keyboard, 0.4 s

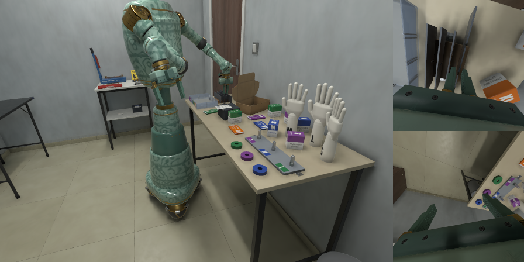R -111 242 831, 26 94 -22, 66 -1 75, 110. L 221 458 1696, 0 100 -1, 97 0 26, 14. Base. Camera 525, -2 43 90, 100 5 0

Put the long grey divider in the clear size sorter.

L> f13 w1
